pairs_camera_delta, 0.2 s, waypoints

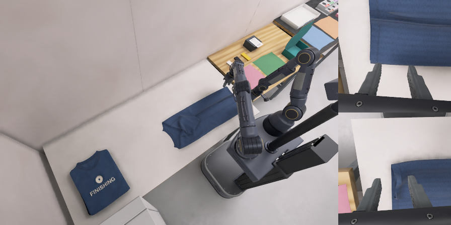R 636 -84 1513, -9 50 86, -78 50 -38, 43. L 478 -231 1577, -11 50 86, -86 38 -34, 42. Base. Camera 1355, 4 -47 -88

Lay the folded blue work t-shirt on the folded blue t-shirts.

R: position x=-7 y=+10 z=+9 rotation rx=-0.7 ry=+0.7 rz=+3.1 | L: position x=+15 y=-7 z=+24 rotation rx=+0.2 ry=-2.1 rz=-3.0 | base forward=+0 left=+0 turn_left=+0.0
